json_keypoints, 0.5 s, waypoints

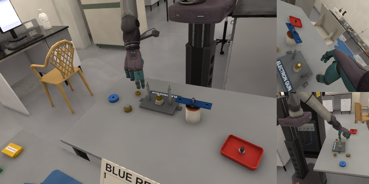R 545 -10 151, 0 0 -100, 80 60 0, 51, tips 15 15 124, 24 80 125, 6 81 125, -10 41 65, -21 39 59. Base. Camera 1027 426 578, -58 -56 -60, -60 79 -15
{"arm": {"points": [545.5, -9.7, 271.1, 517.0, -31.1, 151.2, 573.7, 11.3, 151.1], "thumb": [14.9, 14.5, 124.3], "index": [23.5, 79.9, 125.4], "middle": [6.0, 80.7, 125.1], "ring": [-9.8, 40.5, 65.4], "little": [-21.1, 39.2, 59.0]}, "base": [0.0, 0.0, 0.000]}

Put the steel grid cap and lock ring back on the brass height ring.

{"arm": {"points": [600.5, -71.3, 180.2, 574.1, -89.5, 60.0, 627.8, -52.7, 60.3], "thumb": [14.9, 16.3, 124.3], "index": [23.5, 75.6, 125.4], "middle": [6.0, 76.8, 125.0], "ring": [-9.7, 40.4, 65.2], "little": [-20.7, 38.7, 59.5]}, "base": [-0.1, 0.2, 0.000]}
